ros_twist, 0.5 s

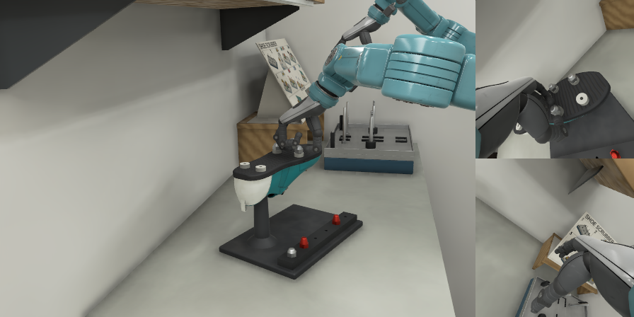R 532 -196 353, 0 0 -100, 100 0 0, 96, tips 15 -12 123, 21 106 124, 4 106 125. L 546 225 194, -1 0 -100, -100 -8 1, 15, tips 17 -25 106, 17 -68 108, 7 -43 72. Base. Camera 196 1125 470, 47 -84 -28, -88 -48 -5

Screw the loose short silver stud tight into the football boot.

right_twist: {linear: {x: 0.000, y: 0.000, z: 0.000}, angular: {x: 0.00, y: 0.00, z: 0.00}}
right_gripper: {position: 0.096}
right_thumb: {thumb_x: 0.000, thumb_y: 0.000, thumb_z: 0.000}
right_index: {index_x: 0.000, index_y: 0.000, index_z: 0.000}
right_middle: {middle_x: 0.000, middle_y: 0.000, middle_z: 0.000}
left_twist: {linear: {x: -0.004, y: -0.001, z: 0.001}, angular: {x: 0.02, y: 0.00, z: 1.92}}
left_gripper: {position: 0.008}
left_thumb: {thumb_x: 0.002, thumb_y: -0.007, thumb_z: 0.000}
left_index: {index_x: 0.001, index_y: 0.016, index_z: 0.000}
left_middle: {middle_x: 0.000, middle_y: 0.000, middle_z: 0.003}
cmd_vel: {linear: {x: 0.000, y: 0.000}, angular: {z: 0.000}}
